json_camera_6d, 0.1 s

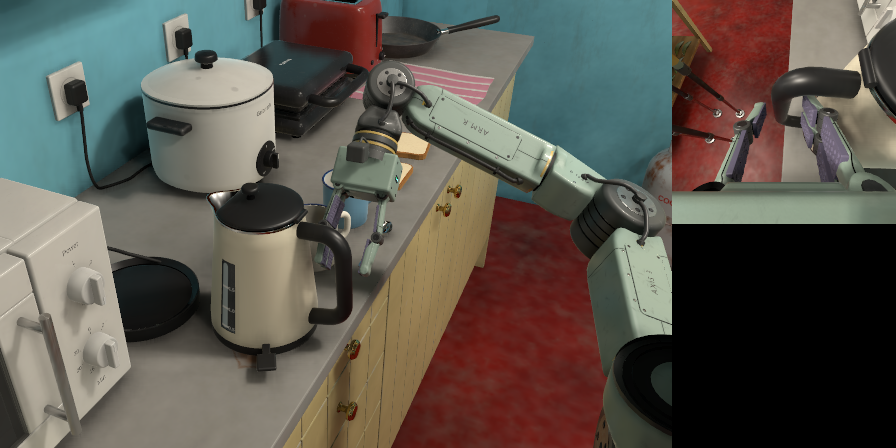R 13 46 929, -25 95 -20, -94 -18 29, 46. Camera 681, 2 -84 -54
{"arm": {"position": [0.013, 0.046, 0.929], "rotation": [-0.237, -0.263, -0.935, -0.939, -0.183, 0.290], "gripper": 0.046}}

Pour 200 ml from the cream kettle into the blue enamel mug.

{"arm": {"position": [0.013, 0.049, 0.929], "rotation": [-0.245, -0.261, -0.934, -0.936, -0.186, 0.298], "gripper": 0.046}}
